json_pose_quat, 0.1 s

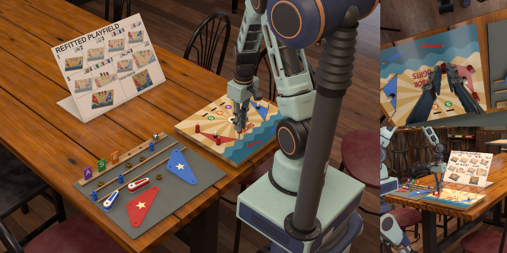R 385 -208 97, -1 0 -100, 0 100 0, 14. Base. Camera -446 907 1154, 55 -57 -61, -72 -69 0
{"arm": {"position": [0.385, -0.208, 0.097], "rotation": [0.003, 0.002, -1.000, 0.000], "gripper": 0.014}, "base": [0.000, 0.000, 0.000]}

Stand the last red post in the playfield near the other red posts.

{"arm": {"position": [0.385, -0.208, 0.089], "rotation": [0.001, 0.002, -1.000, -0.001], "gripper": 0.000}}
